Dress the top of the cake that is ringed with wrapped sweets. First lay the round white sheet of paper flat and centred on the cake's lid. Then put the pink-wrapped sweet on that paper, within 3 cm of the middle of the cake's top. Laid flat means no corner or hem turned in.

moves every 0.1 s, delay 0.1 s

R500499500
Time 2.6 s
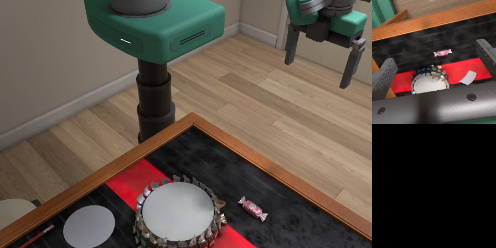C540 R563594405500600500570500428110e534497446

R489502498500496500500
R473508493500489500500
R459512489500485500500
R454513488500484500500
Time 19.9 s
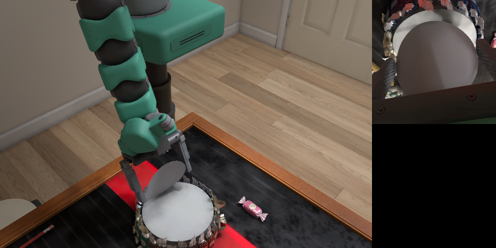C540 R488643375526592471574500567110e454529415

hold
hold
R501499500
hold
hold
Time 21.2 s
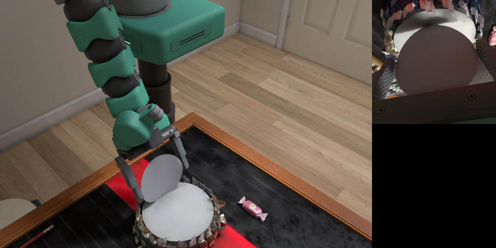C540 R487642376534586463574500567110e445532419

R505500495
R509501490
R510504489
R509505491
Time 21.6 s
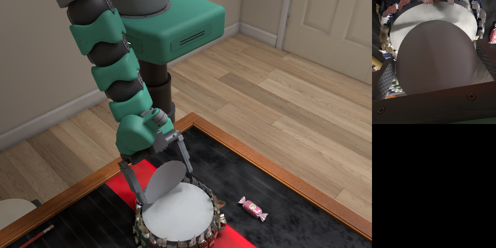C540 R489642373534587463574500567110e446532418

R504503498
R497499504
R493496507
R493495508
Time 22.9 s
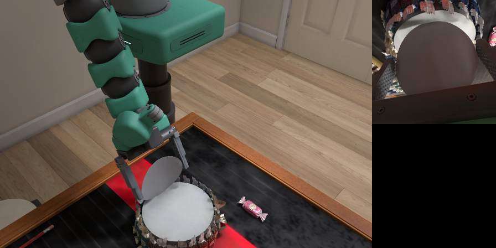C540 R487642377534586463574500567110e444532419

R498508502
R498509502
R499508502
R500506501
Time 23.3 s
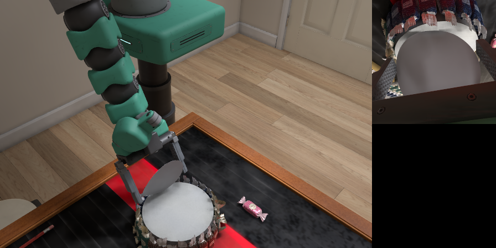C540 R486647377534587463574500567110e443535418

R500502500
hold
hold
hold
R499499502506500505491
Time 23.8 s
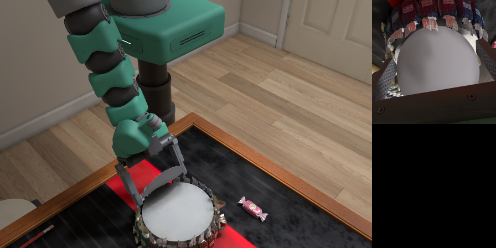C540 R486648378534587463574500567110e443537418

R497499503511500510500
R498499503513500512500
R498499504512500511503
R499500503508500507500
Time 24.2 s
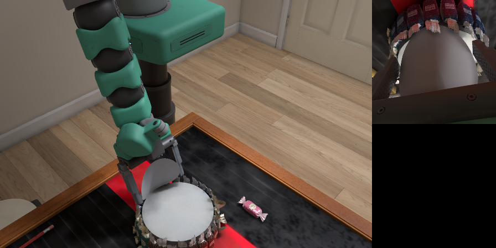C540 R485648378524594474574500567101e455531414

R499500502
R499502502
R499502503500500501500
hold
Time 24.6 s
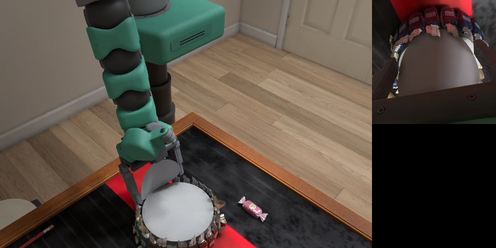C540 R484649379518596481574500567104e460530412

hold
hold
R500499500500500500506
hold
hold
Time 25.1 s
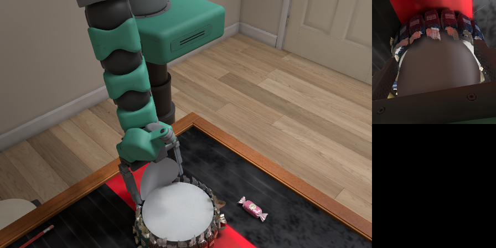C540 R484649380517597481574500567105e461530412

hold
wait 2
R504498496502500502500
R507497492505500504500
R509495491507500506500
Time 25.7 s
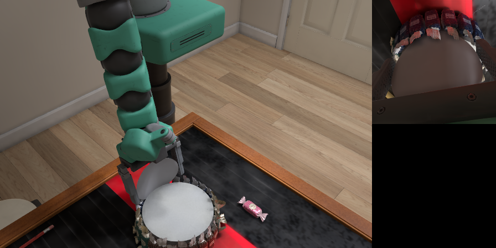C540 R484649379517597482574500567110e462530411

R508492491508500507500
R505486495508500508500
R501481500508500508500
R497479504508500508500
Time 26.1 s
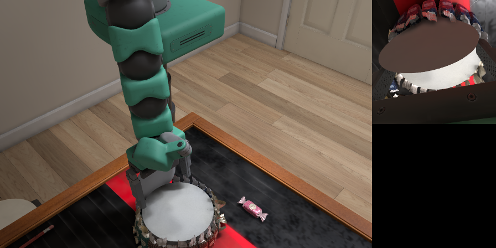C540 R488646375507599493574500567110e474528408

R494483507508500507500
R493488507506500506500
R493494506505500505500
R496498505
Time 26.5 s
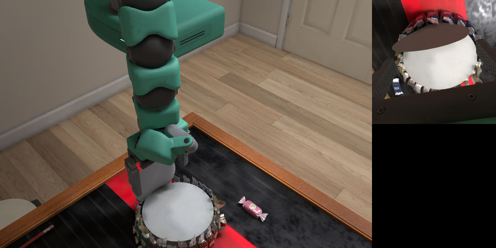C540 R486638378497600503574500567110e479523408

hold
hold
hold
hold
R497504502500501500500
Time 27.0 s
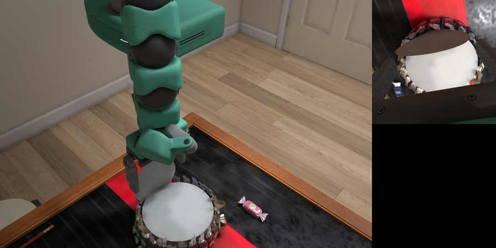C540 R485638379495600506574500567110e480523407

R495508503500502500500
R496506503
R499500501500501500500
R500498500
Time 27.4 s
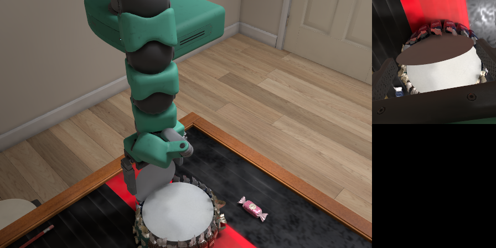C540 R483641380495600506576500565110e479524407

hold
R500499501500500500491
hold
hold
hold
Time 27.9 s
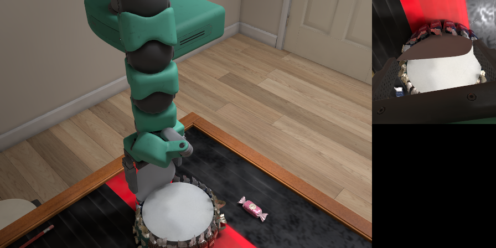C540 R483641380495600506576500565101e479524407

hold
hold
R500499500500500500493
hold
hold
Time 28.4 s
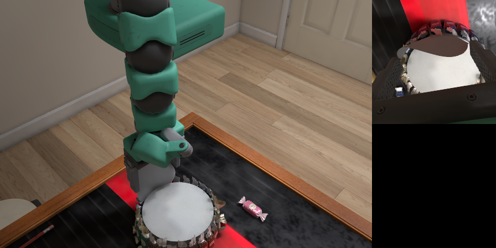C540 R483641380495600506576500565094e479524407

hold
R501497499
R503493498
R506491495500500501503
R509491492
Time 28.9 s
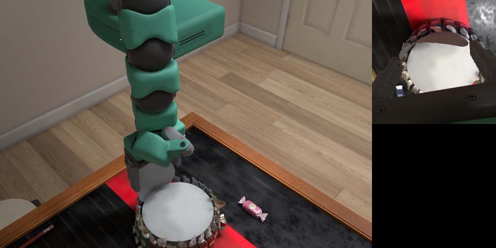C540 R484639379495600506576500565094e479524407

R513494487
R516498484
R518504480
R520510479
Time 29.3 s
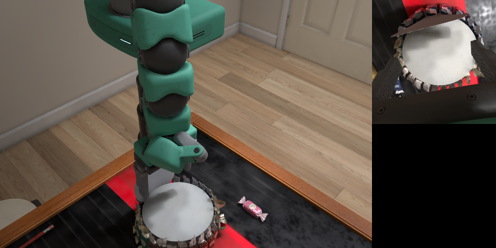C540 R490637373494600507576500565097e484524405

R518516482
R513518486
R508516491
R505514494
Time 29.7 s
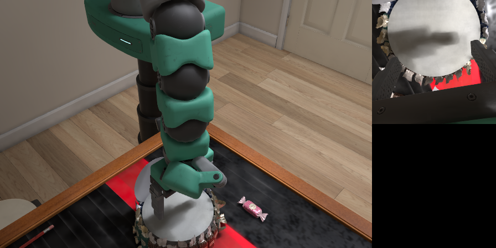C540 R497644365494600507576500565097e491533400

R503509497
R502503500
hold
hold
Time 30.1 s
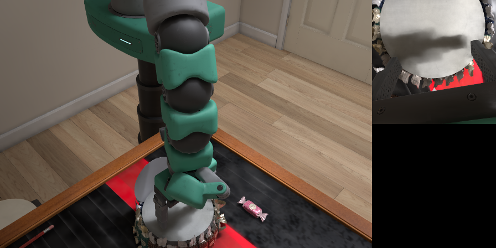C540 R498648364494600507576500565097e493537398

R500499500
R498494502500500500513
R495484506
R489478512499500499500
R483477518498500498500
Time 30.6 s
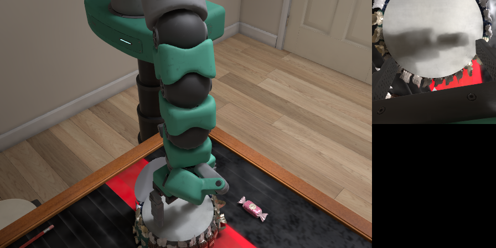C540 R497645366494600506576500565110e491534400

R479482522497500497500
R477487525496500496500
R477494525497500496500
R480499522
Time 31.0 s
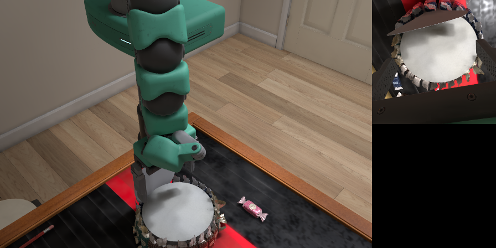C540 R488638374498600501576501565110e480523407

R486501515
R494500508
hold
hold
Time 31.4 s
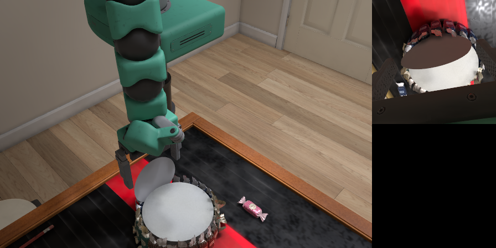C540 R482638382500600500576500565110e474521410

hold
hold
R499503500
R499508501
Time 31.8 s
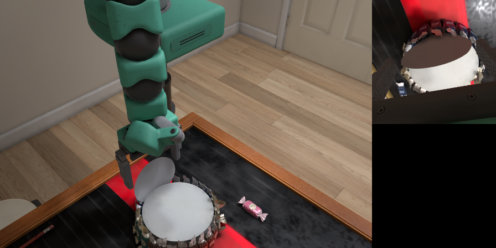C540 R482638381500600500576500565110e474521410

R501509498
R504506496
R506505494
R507505494
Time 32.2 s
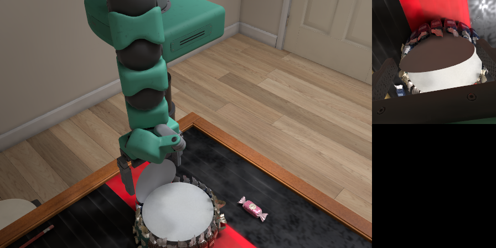C540 R483642380500600500576500565110e475524409

hold
hold
R500499501
hold
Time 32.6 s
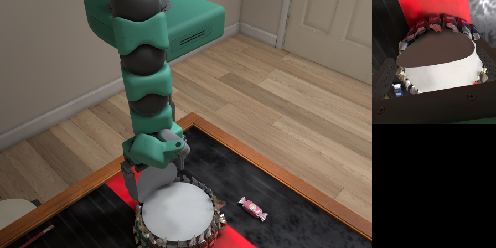C540 R484643379500600500576500565110e476526407

R500499500500500500494
hold
hold
hold
hold
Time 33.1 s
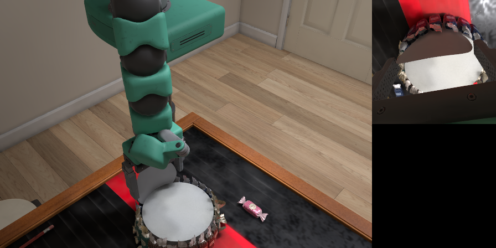C540 R484643378500600500576500565104e476526407

R502498500
R503497499
R502495499
R501493499
R501491499
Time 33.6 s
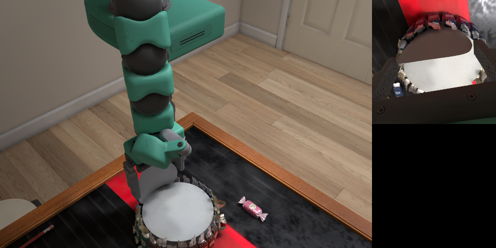C540 R485643378500600500576500565104e477525407

R501490499
hold
hold
hold
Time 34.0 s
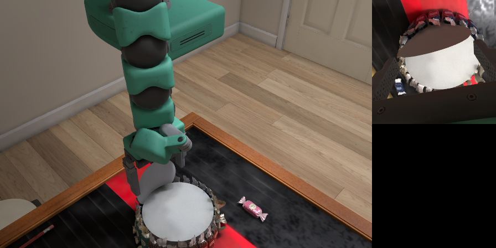C540 R485639378500600500576500565104e477523408

R494492508
R489486513500503500500
R491489510500521500500
R498496502500540500500
